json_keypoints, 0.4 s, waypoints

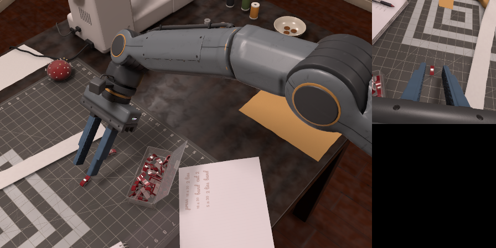R 412 719 951, -50 44 -75, 67 75 -1, 35. Camera -87 519 1682, 64 -2 -77, -3 -100 0
{"arm": {"points": [472.8, 666.8, 1040.3, 394.2, 698.9, 951.2, 430.5, 739.6, 950.5]}}

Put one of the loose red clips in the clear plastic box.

{"arm": {"points": [456.4, 676.8, 1010.7, 378.6, 709.0, 921.0, 415.0, 749.7, 920.7]}}
